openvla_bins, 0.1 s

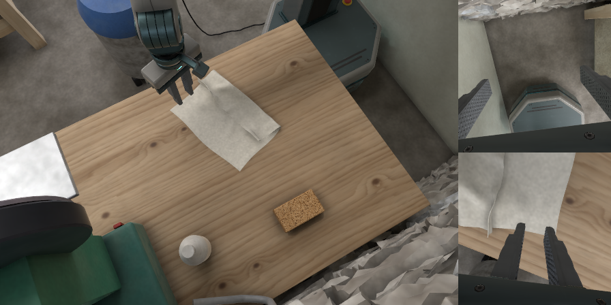R -119 -150 774, 2 28 96, -70 69 -19, 28. L 746 -207 595, 2 28 96, -88 46 -12, 128. Camera 765, -2 -29 -96

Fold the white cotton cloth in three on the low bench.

127 130 127 128 128 128 56 128 128 128 128 128 128 255
